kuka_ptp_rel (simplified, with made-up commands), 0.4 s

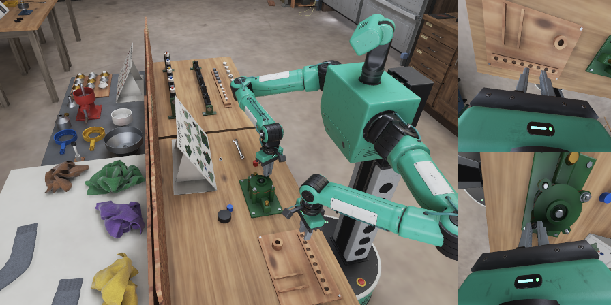R joints 75 23 -91 120 74 -91 -16, 411 -20 104, 0 0 -100, 92 39 0, 12. L joints 112 78 -122 132 -94 79 -123, 403 358 157, -1 0 -100, 5 -100 0, 24. Torso joints 692. Base. Camera 818 1016 1083, -17 -76 -62, -98 22 1

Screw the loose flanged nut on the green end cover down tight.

R: PTP_REL {A1 -3.51, A2 -0.03, A3 3.55, A4 0.04, A5 -1.75, A6 -3.38, A7 46.40}
R: GRIP(0.0)
L: PTP_REL {A1 0.06, A2 0.01, A3 0.03, A4 0.05, A5 0.04, A6 0.06, A7 0.04}
